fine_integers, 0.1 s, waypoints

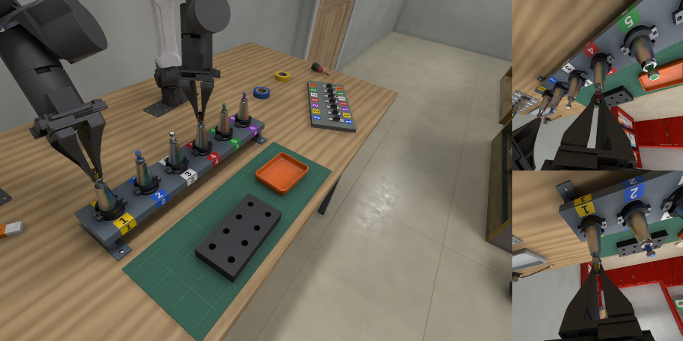R 326 -125 153, 59 -11 -80, 18 98 -1, 9. L 344 115 153, 25 -34 -91, 81 59 0, 9. Camera 686 -269 472, -32 65 -69, 85 52 9
32608,-12537,15276,2191,24909,-833,941,34390,11518,15319,12467,24398,-2777,944

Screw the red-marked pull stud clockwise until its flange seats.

32595,-12549,15280,5516,24471,-1917,0,34466,11549,15307,17760,21381,-3958,0
